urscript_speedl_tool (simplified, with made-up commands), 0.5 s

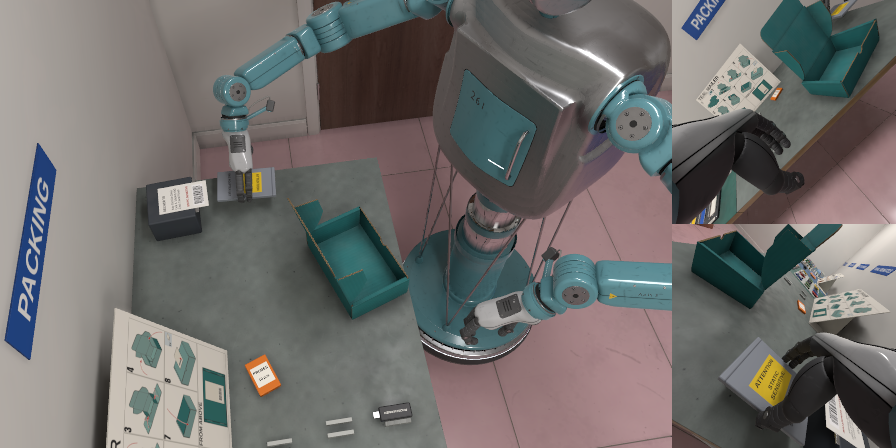R -238 1144 878, -6 100 -1, 9 -1 -100, 82, tips 15 0 125, 21 96 125, 4 97 126. L 266 1065 451, 1 100 -5, 99 0 11, 41, tips 15 -19 124, 21 -75 126, 4 -75 125. Base. Camera 1211, -2 84 55, 100 2 0

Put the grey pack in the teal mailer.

right: speedl(in_tool([0.184, 0.018, -0.080, 0.03, -0.01, 0.54]), a=5)
right: rq_move(77)
right: set_thumb([0.000, 0.000, 0.000])
right: set_index([0.000, 0.000, 0.000])
right: set_middle([0.000, 0.000, 0.000])
left: speedl(in_tool([0.000, 0.000, 0.000, 0.00, 0.00, 0.00]), a=5)
left: rq_move(146)
left: set_thumb([0.000, 0.000, 0.000])
left: set_index([0.000, 0.000, 0.000])
left: set_middle([0.000, 0.000, 0.000])
set_base([0.000, 0.000, 0.000])
